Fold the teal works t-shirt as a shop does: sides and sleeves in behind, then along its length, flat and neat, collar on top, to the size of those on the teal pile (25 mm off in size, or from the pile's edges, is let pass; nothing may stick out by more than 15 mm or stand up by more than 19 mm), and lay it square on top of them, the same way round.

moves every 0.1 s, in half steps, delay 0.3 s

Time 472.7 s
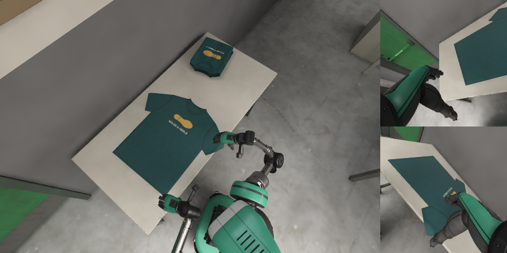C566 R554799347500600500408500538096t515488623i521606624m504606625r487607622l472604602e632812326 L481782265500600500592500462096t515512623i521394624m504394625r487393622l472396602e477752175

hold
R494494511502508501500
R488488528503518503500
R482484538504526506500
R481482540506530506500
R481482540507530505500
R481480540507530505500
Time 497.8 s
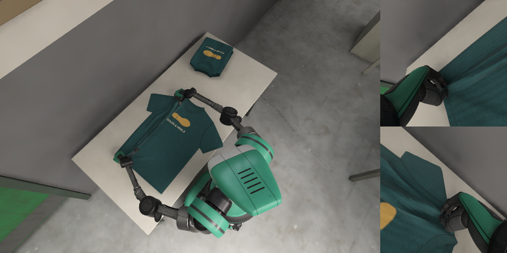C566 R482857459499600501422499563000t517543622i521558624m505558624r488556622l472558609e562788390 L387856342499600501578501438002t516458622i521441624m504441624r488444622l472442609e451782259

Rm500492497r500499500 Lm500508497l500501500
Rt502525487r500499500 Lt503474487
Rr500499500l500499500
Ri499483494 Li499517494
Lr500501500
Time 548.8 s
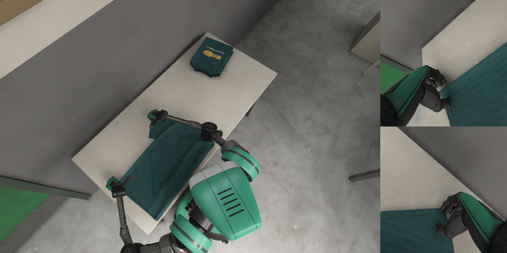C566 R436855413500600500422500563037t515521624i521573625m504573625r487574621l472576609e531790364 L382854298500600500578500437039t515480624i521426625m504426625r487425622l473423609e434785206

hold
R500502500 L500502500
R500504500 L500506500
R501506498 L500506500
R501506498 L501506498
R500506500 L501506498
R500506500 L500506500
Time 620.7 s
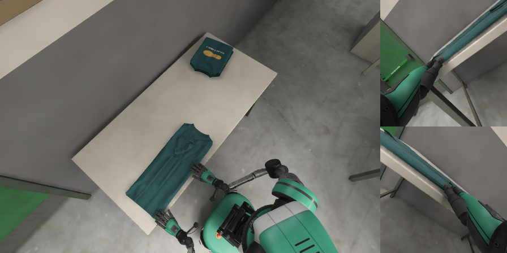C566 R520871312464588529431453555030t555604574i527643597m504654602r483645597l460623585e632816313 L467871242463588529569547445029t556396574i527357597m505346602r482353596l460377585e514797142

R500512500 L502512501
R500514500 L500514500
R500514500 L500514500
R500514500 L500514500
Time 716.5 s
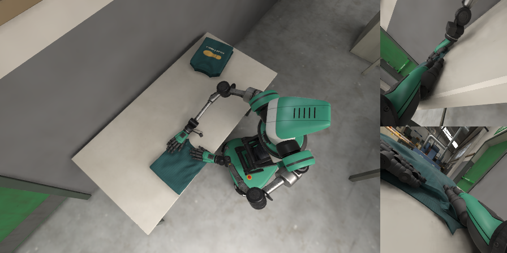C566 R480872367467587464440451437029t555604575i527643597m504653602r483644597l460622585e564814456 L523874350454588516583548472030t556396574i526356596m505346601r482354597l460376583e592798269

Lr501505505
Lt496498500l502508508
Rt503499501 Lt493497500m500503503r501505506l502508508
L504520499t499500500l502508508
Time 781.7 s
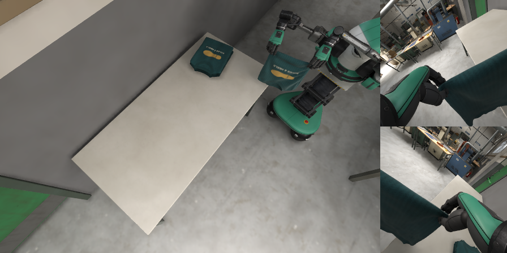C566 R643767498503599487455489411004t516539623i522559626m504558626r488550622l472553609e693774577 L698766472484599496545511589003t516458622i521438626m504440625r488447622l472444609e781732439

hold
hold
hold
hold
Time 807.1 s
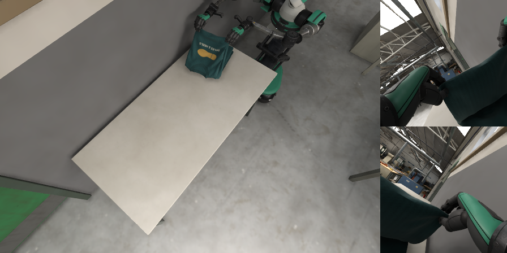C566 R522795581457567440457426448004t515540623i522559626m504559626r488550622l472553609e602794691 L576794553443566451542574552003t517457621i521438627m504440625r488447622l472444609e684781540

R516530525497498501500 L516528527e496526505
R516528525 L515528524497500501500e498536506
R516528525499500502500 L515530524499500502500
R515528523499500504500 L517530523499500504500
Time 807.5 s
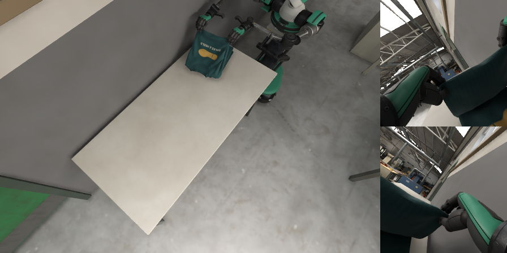C566 R525801586456566439458425449004t515540623i522559626m504559626r488550622l472553609e605795697 L579800558443565450542575551003t517457621i521438627m504440625r488447622l472444609e683786540

R515532523 L516532525497500503500e498530506
R515532523497500501500 L515530524e500540506
R514530520497500501500 L513530522497500501500e498536510
R514530520497500501500 L514530520e501536509
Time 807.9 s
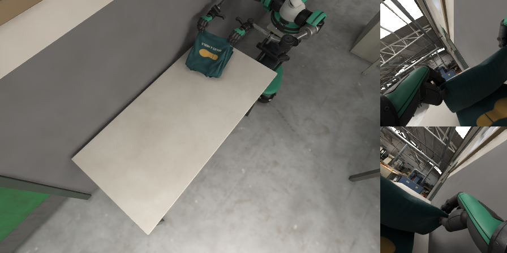C566 R528807591455564438459424450004t515540623i522559626m504559626r488550622l472553609e609798703 L582807563442564449541577550003t517457621i521438627m504440625r488447622l472444609e683792542

R514530520497500503500 L513530522497500501500e502542511
R513532522 L514532520e502546511
R512530519497500501500 L512530519499500504500e504544512
R510530519497500501500 L512530519e504536512
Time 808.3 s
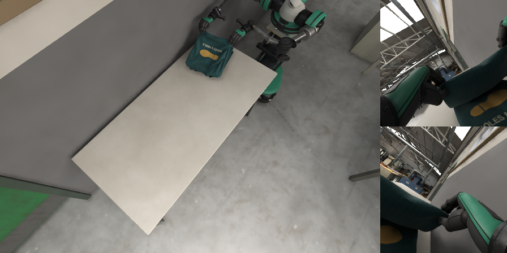C566 R531814596455563437460422451004t515540623i522559626m504559626r488550622l472553609e613804706 L585813568442563448540578548003t517457621i521438627m504440625r488447622l472444609e683801544

R511530517 L513528517497500501500e506534513
R511528517 L511528517497500501500e508538513
R511528517499500502500 L511528517e509544516
R510528514497500501500 L510528514e509542516
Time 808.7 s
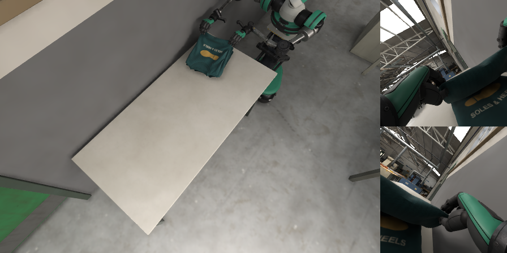C566 R533821600454562436461421452004t515540623i522559626m504559626r488550622l472553609e617810709 L587820572441561448539579548003t517457621i521438627m504440625r488447622l472444609e684809546

R510528514 L510528514499500502500e508532513
R510524514 L510526514e508530513
R509524512499500502500 L510524512497500501500e510528514
R507522511 L509522512e509526512
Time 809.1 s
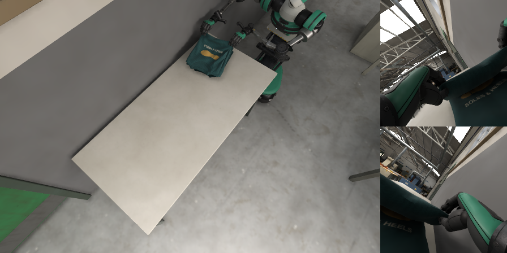C566 R536827603454561435461420453004t515540623i522559626m504559626r488550622l472553609e621815710 L589826575440560447539579547003t517457622i521438627m504440625r488447622l472444609e686817549

R507522511497500501500 L507520511e509524512
R507520509 L507520511499500502500e509524512
R506516506 L505516508e509520512
R506514506499500502500 L506516506497500501500e509518510
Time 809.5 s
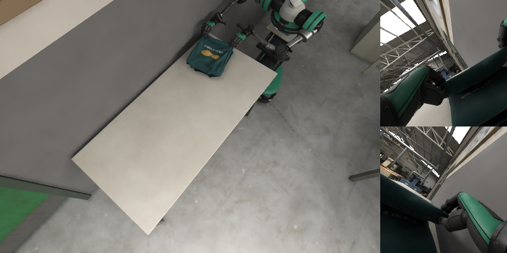C566 R537832606453560435462420454004t515540623i522559626m504559626r488550622l472553609e624818711 L591831578440559446538580546003t517457622i521438627m504440625r488447622l472444609e688823552

R502508505 L503508503
L501502503
hold
hold
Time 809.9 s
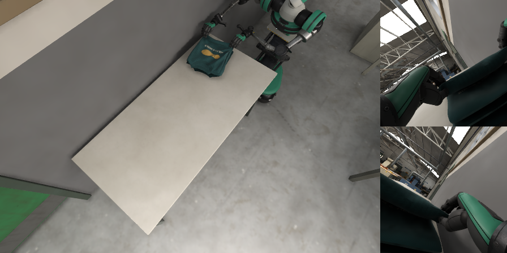C566 R538836607453559434463419454004t515540623i522559626m504559626r488550622l472553609e626821711 L592835579440558446537581545003t517457622i521438627m504440625r488447622l472444609e689826554

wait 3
R502502501 L502502501
R503504503 L503504503
R504506506497500501500 L504506506
R506506506 L505506508499500502500
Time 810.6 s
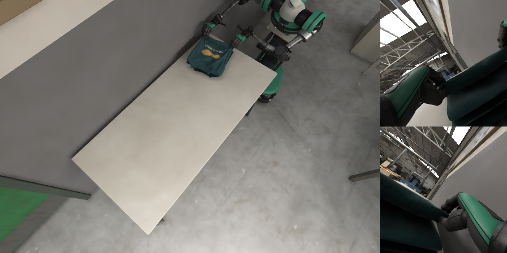C566 R538836607453559434463419454004t515540623i522559626m504559626r488550622l472553609e626821711 L592835579439558446537581545003t517457622i521438627m504440625r488447622l472444609e689826554

R505508508 L507508509
R505508508 L507508509e507516509
R505508508497500501500 L505508508499500502500e510520512
R507508509 L505508510e509518512
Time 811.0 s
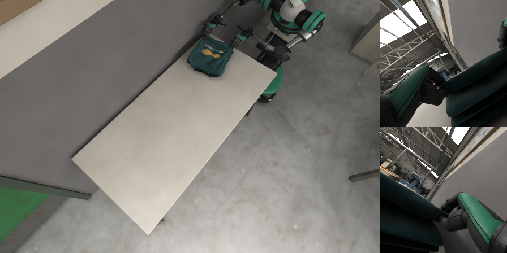C566 R539837609452558434463418455004t515540623i522559626m504559626r488550622l472553609e628822712 L593837581439558445537581545003t517457622i521438627m504440625r488447622l472444609e689827555

R505506508 L505506510497500501500e505512508
R505506508499500502500 L505506508497500501500
R504504508 L506504506
R504504506497500501500 L504502506e506510506
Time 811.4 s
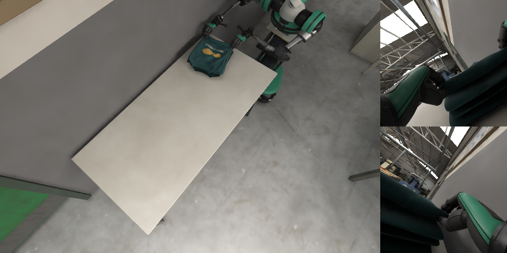C566 R540839610452557433464418456004t515540623i522559626m504559626r488550622l472553609e630824712 L593839583439557445536582544003t517457622i521438627m504440625r488447622l472444609e691831557

L502500505
hold
L500500500499500502500
hold
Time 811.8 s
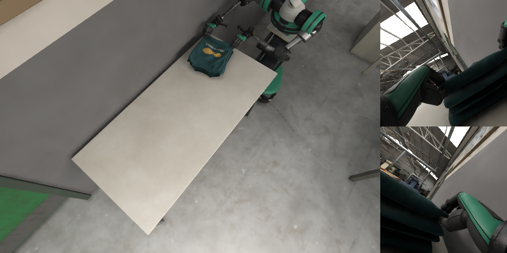C566 R541840612451556433464417457004t515540623i522559626m504559626r488550622l472553609e631825713 L594839584439556445536582544003t517457622i521438627m504440625r488447622l472444609e692832559

hold
L502498501
hold
R500500500
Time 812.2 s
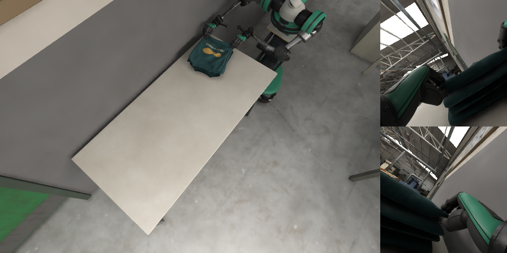C566 R541840611452556433464417457004t515540623i522559626m504559626r488550622l472553609e631825713 L594839584438556445535583544003t517457622i521438627m504440625r488447622l472444609e692832559

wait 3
R501500503t502517493i498485495m500492497r500501500 Lt500488496i500515495m500506498r500499500
R501500503502500501500t501509497i499491497m500495498r500504500l500504500 L499498502498500499500t499497499i500509497m500503499r500496500l500496500
R499498502t500494500i499502498m500504498r499513501l499511500 Lt498509502i500501498m500497500r500492500l501493500
Rt500490501i500504499m500506499r500511500l500513500 Lt498513503i500498499m500496500r500490500l500491500
Rt500490501i499505499m500506499l500509500 Lt498513502i500497499m500496500l500492500
Rt500492501i500504500r500505499l501505500 Lt499509501i500497500
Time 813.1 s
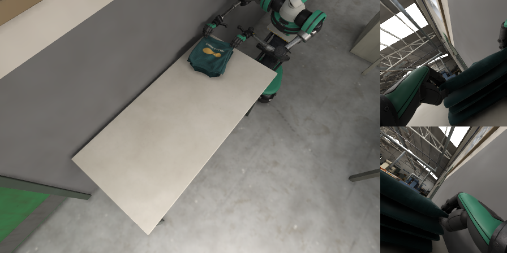C566 R541840612451556433465417456006t515538624i521560626m504559626r488555622l472557609e631824713 L594839584438555444536583543006t517460623i521439626m504439625r488443622l472441609e692832559

Rt500493501m500501500r500503500 Lt499505500i500499500
Rt500493500i500502500m500501500r500504500l500503500 Lt500505500i500498500m500498500r500498500l500498500
R500500500t500493500m500502500 L500500500t500505500r500497500
Rt500492500i500502500m500503500r500503500l500503500 L501498498t500506500i500497500m500497500r500497500l500497500
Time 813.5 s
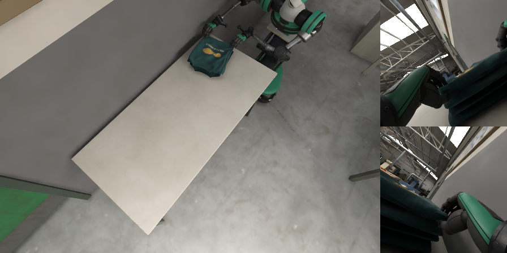C566 R541840612451556433465417457020t515530624i521565625m504565625r488564621l473566609e631824713 L594839584438555444536583543020t515471624i521436625m504436625r488436622l472433609e692832559

Rt500492501i500502500r500503500l500503500 Lt500507501m500497500r500497500l500497500
R500500500t500491501i500503500m500503500r500503500l500503500 L500498500t500507501i500497501m500497500r500497500l500496500
R500500500 Li500498500
R500500500 L500498500
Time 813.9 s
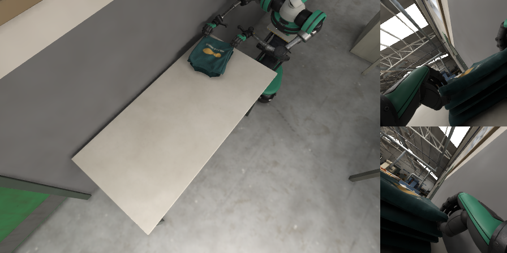C566 R541840612451556433465417457026t515526624i521567625m504567625r488568621l472570609e631824713 L594839584438555444536583543027t515475624i521433625m504433625r488433622l472430609e692832559

R500500500t500493501r500501500
hold
hold
hold
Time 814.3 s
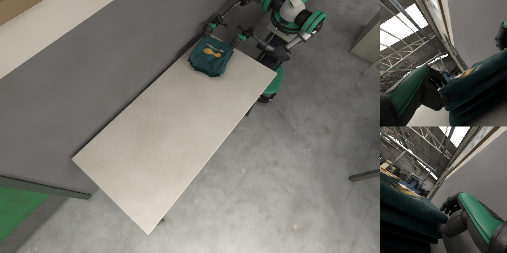C566 R541839612451556433465417457031t515523624i521569625m504569625r488570621l472571609e631824713 L594838584438555444536583543031t515477625i521431625m504431626r488430622l472428609e692832559

Rt500496500 Lt500502500
hold
Rt500497500 L498502499t500501500
Rt500497501
hold
Rt500497501 Lt500501500
Rt500498501
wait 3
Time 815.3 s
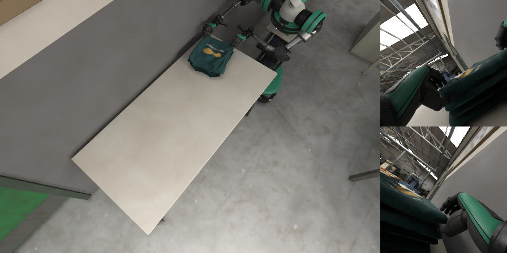C566 R541839612451556433465417456031t515524625i521569625m504569625r488570622l472571609e631824713 L594839584438555444536583543030t515476624i521431625m504431626r488430622l472428609e692832559

hold
Rt499497500
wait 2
Lt499502501
hold
Rt500496500 L498500499
R498500499 L499498497
R498498499498500499500 L499496497
R498496499t499496500 L500496500t500503500
R500496500 L499496502t500502500
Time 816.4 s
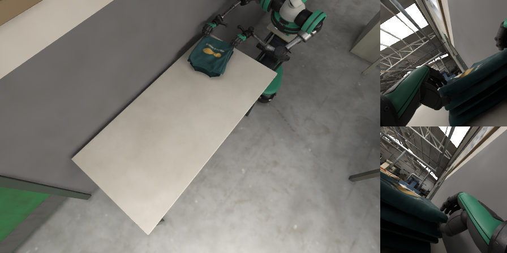C566 R541839612451556433465417456030t515525624i521569625m504569625r488570622l472571609e631824713 L594838584438555444536583543029t515475625i521431625m504431626r488430622l472428609e692832559

hold
L500498500
Lt501500500
Lt501499500
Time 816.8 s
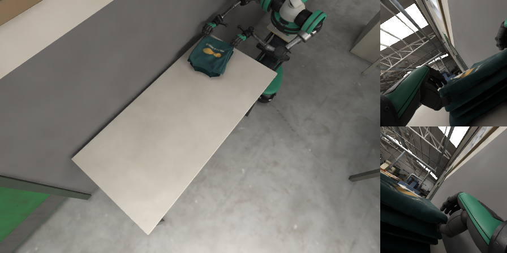C566 R541839612452556433464417457032t515523624i521569625m504569625r488570622l472571609e631824713 L594838584438555444536583543031t514477625i521431625m504431626r488430622l472428609e691832559

Rt500499501
R501498503 L502498501
R501494503t500499501 L503496503502500501500t500499500
R503492503t500499500 L505494504
R503492503t500501500 L505494504
hold
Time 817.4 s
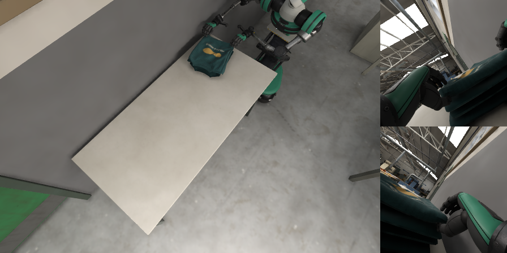C566 R541838612452556433464417457032t515523625i521569625m504569625r488570622l472571609e631823714 L594837584438555444535583543031t515477625i521431625m504431626r488430622l472428609e691832558

R502498501t500502500
hold
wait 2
B495499500
B482498500
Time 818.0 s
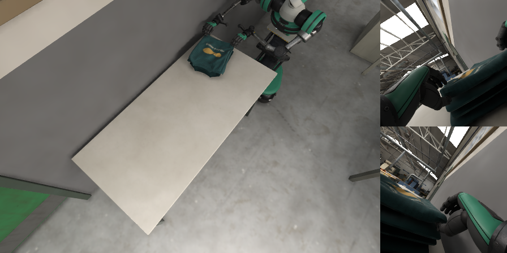C566 R541837613452556433464417457030t515524625i521569625m504569625r488570622l472571609e632823714 L595837584438556445535583544030t515476625i521431625m504431626r488430622l472428609e692832558

B467497500
B461496500
B467496500
B482498500
R491508490503502499500
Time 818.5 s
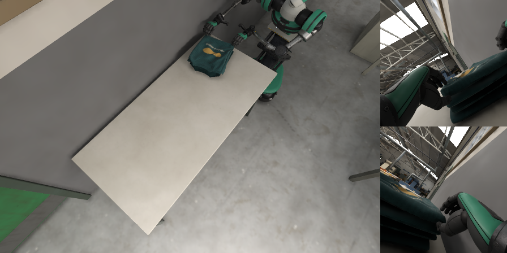C566 R547838619452556433464417457030t515525625i521569625m504569625r488570622l472571609e639823723 L600837591438556445536583544030t515476625i521431625m504431626r488430622l472428609e699832567

hold
hold
hold
hold
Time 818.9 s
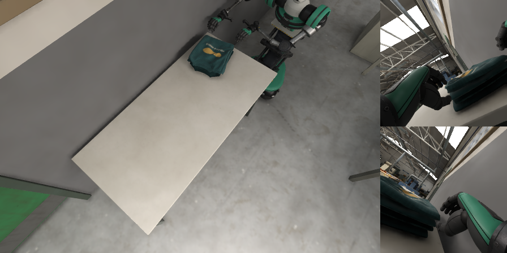C566 R552837625451556433464417457030t515525625i521569625m504569625r488570622l472571609e642823726 L606837597438556444535583543030t515476625i521431625m504431626r488430622l472428609e702832570

hold
hold
hold
hold
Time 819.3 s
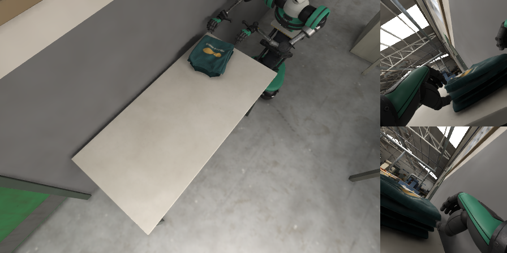C566 R552837625451556433464417457030t515525625i521569625m504569625r488570622l472571609e642823726 L605836597438555444535583543030t515476625i521431625m504431626r488430622l472428609e702832570

hold
R501486498501502498500 L501486498501502498500
R499474496503504499500t500499500i500501500l500501500 L499474496503506499500t500501500i500499500m500499500r500499500
R498468493503506497500 L496468492503508497500
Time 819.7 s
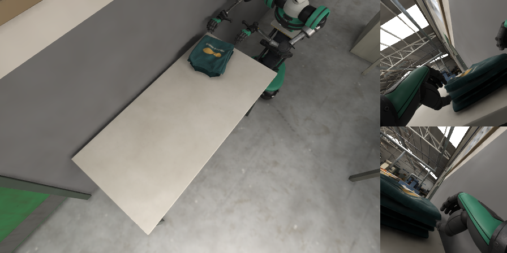C566 R552837624451556433464417457030t515525625i521569625m504569625r488570622l472571609e642823726 L605837596438556445535583544030t515476625i521431625m504431626r488430622l472428609e702832570

R496470492503508497500t500498500i500501500m500501500r500501500l500502500 L495470490503508497500i500499500m500499500r500499500l501499500
R493470489503508497500 L493470489503508497500i500499500r500499500
R492474487506506496500t500498500i500502500m500502500r500502500l500502500 L493474485504508495500t500502500i500498500m500498500r500498500l500498500
R490478481506506494500 L488478479506508494500e498476470
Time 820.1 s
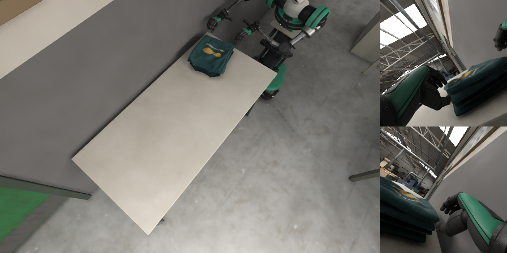C566 R551832623450558436461419457031t515524625i521570625m504569625r488570622l472572609e641822726 L605832595437558448539581543031t515476625i521430625m504430626r488430622l472428609e702831567

R486480474506508494500i500502500m500502500r500502500l500502500 L486480474506508494500i500498500m500498500r500498500l500498500e495464462
R480484467507508492500t500498500i500502500m500503500r500503500l500503500 L482482468506508494500t500503500i500497500m500497500r500498500l500497500e498470463
R477484464507508492500r500502500l500502500 L479484465507508492500t500502500i500498500m500498500l500498500e504482472
R476484461507506492500t500496500i500503500m500504500r500503500l500503500 L476486460508508490500t500504500i500497500m500497500r500497500l500497500e506486477
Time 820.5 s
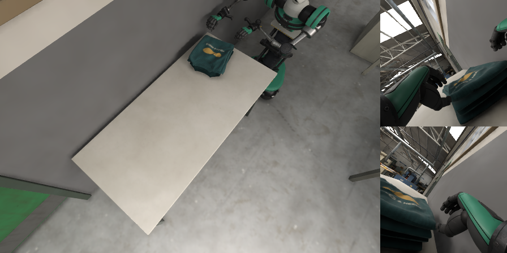C566 R549827620449562441456422456035t515522625i521572625m504571625r488572622l472574609e637820724 L603827592436562454544578544035t515478625i521428625m504428626r488428622l472426609e702826561

R476482461508506490500t500498500i500502500m500501500r500501500l500501500 L474484459508506490500t500502500i500499500r500498500e503486480
R475482463508504490500t500496500i500504500m500504500r500504500l500504500 L474484459508504490500t500504500i500496500m500496500r500496500l500496500e501484485
R473484463508502490500t501498500i500502500m500501500r500502500l500502500 L476484461509502493500t500502500i500498500m500498500r500498500l500498500e498484489
R473482463507502492500t501495500i500504500m500505500r500505500l501505500 L476480460509502493500t500505500i500495500m500496500r500495500l500496500
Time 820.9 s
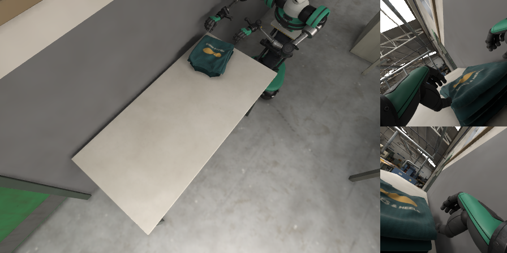C566 R544824612450568447449427454041t514519625i521574625m504575625r488575622l472577610e628816717 L598824584438568461552573545041t515481625i521425625m504425626r488425622l472423609e703822555

R474484461508500490500t500498500i500501500m501501500r500501500l501501500 L474484459508502490500t500502500i500499500m500499500r500498500l500499500
R476482461508500490500t500495500i500505500m501505500r500505500l500504500 L474482461509500488500t500505500i500496500m500496500r500496500l500496500
R477478464509500488500t500498500i500502500m500501500r500502500l500501500 L477482464509500488500t500502500i500499500m500498500r500499500l500498500
R478478467509500488500t500495500i500505500m500504500r500505500l500504500 L479480465510500489500t500504500i500495500m500496500r500496500l500495500
